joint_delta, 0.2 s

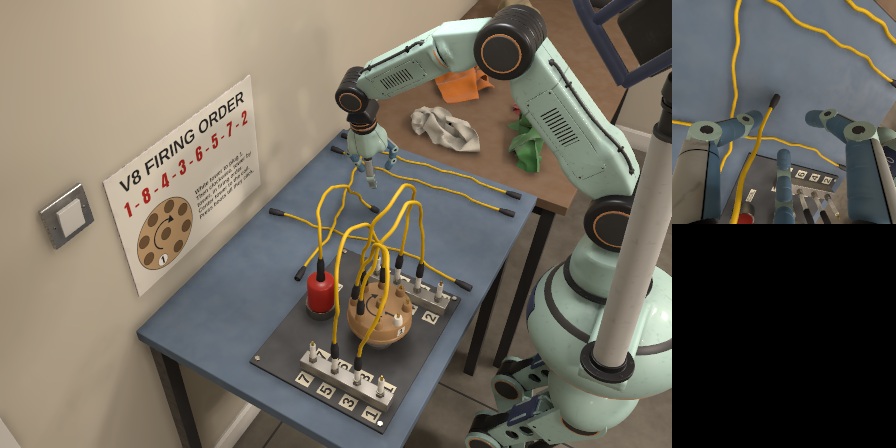R joints -1 34 88 -15 59 -167, 518 -49 970, -11 -23 -97, -99 7 9, 56, tips 0 -36 147, 31 18 146, -31 18 147. Torso joints 292. Base. Camera -1 1006 1904, 37 -63 -69, -86 -52 1

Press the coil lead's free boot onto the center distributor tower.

R523516544537396491499t500500500i500500500m500500500 B500500500
